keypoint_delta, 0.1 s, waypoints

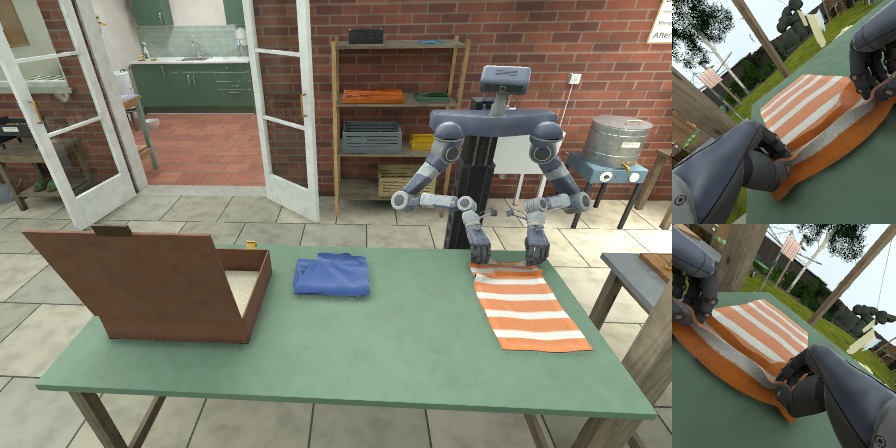R 580 908 1191, 9 96 -27, 6 -28 -96, 0, tips 16 43 122, 22 58 125, 4 55 124, -13 53 122, -28 55 109. L 759 909 1181, -12 96 -26, 18 28 94, 0, tips 15 -45 122, 20 -58 125, 4 -59 124, -12 -57 121, -28 -58 110. Base. Camera 1744, -1 52 85, 100 2 0

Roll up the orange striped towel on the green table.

R500501501499500504500498495t502523488i499484494m501493497r500498500l500498500 L499500501501501499501500499t503477489i500516494m501505498r500501500l500500500 B500500500
